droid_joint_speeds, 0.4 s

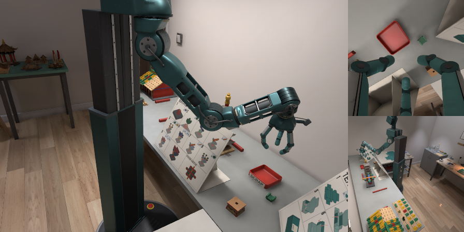R joints -20 38 84 38 -102 126, 534 234 220, 1 0 -100, -3 -100 0, 51, tips 0 -34 153, 29 17 153, -29 17 152. Torso joints 704. Base. Camera 590 -654 729, -47 76 -45, 83 55 5

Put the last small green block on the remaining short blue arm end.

[0.21, -0.14, -0.67, -0.10, 0.79, -0.27, 0.65, 0.000, 0.000, 0.000, 0.000, 0.000, 0.000, 0.000, 0.000, 0.000, 0.000, 0.000, 0.000, 0.000]
